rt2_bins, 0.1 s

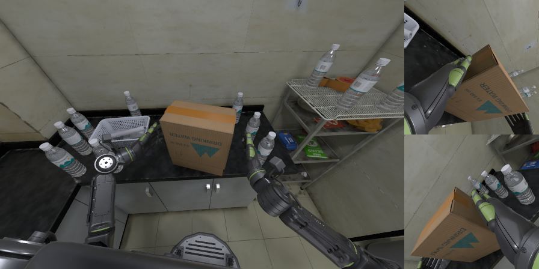R 434 -53 1033, 52 85 -13, 83 -53 -17, 30, tips 56 104 74, 27 144 97, 4 153 102, -18 144 98, -40 123 85. L 455 205 1008, 23 -97 -5, -96 -24 16, 29, tips 55 -104 74, 27 -144 97, 4 -153 102, -18 -145 97, -40 -122 85. Base. Head 7 47. Camera 101 10 1435, 68 8 -73, 12 -99 0

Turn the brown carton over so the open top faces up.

0 123 132 122 131 126 128 176 128 128 128 128 128 128 128 128 128 128 128 128 128 128 128 128 128 128 128 128 128 178 128 128 128 128 128 128 128 128 128 128 128 128 128 128 128 128 128 128 128 128
